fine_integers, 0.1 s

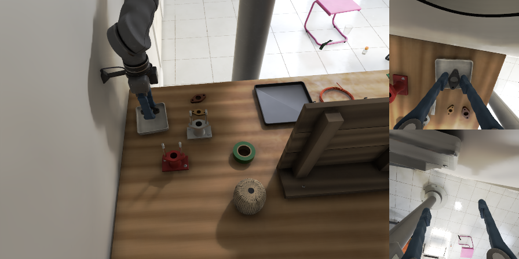R 268 -454 327, 0 0 -100, 0 -100 0, 124. L 624 321 49, 0 0 -100, -41 -91 0, 31. Camera 727 859 655, -25 -54 -81, -88 47 -4
26811,-45393,32651,31411,-3,1,12400,62434,32067,4938,30703,-6538,-64,3078

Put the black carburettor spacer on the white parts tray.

26810,-45392,32653,31410,-3,2,12400,62435,32072,4682,30697,-6538,-60,2135
